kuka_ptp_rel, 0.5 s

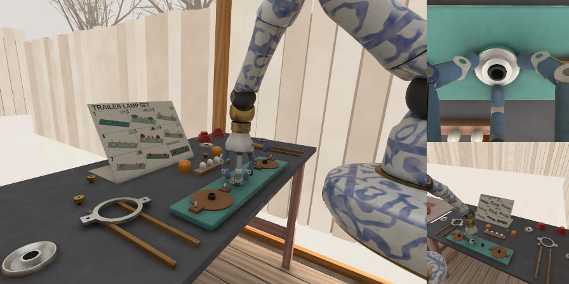R joints -26 45 -35 113 44 35 -99, 485 -18 42, 1 0 -100, 51 86 1, 49, tips 0 -32 147, 28 16 146, -28 16 147. Torso joints 583. Base. Camera 180 597 319, 53 -81 -23, -83 -55 3

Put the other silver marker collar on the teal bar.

PTP_REL {A1 -0.43, A2 -5.22, A3 -4.08, A4 0.51, A5 -5.24, A6 4.39, A7 1.37}
GRIP(67.7)
SET_thumb({thumb_x 0.0, thumb_y -9.6, thumb_z 0.1})
SET_index({index_x 7.6, index_y 4.8, index_z -0.5})
SET_middle({middle_x -7.2, middle_y 4.6, middle_z -0.3})
